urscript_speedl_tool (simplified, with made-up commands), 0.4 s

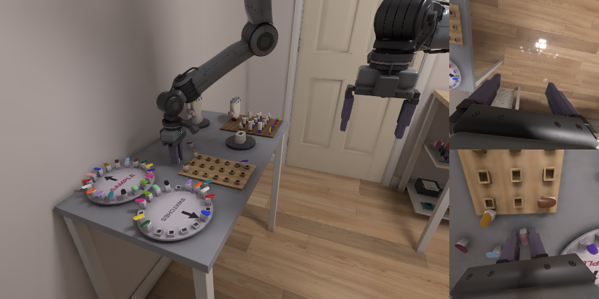R -182 452 782, 0 100 0, -26 0 -97, 23. L 308 212 488, 0 100 0, 92 0 -40, 94. Base. Camera 477, -1 47 88, 100 2 0

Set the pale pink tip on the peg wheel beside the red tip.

right: speedl(in_tool([-0.001, 0.000, -0.013, 0.00, 0.00, 0.00]), a=5)
right: rq_move(254)
left: speedl(in_tool([0.000, 0.000, 0.000, 0.00, 0.00, 0.00]), a=5)
left: rq_move(0)
set_base([0.000, 0.000, 0.000])
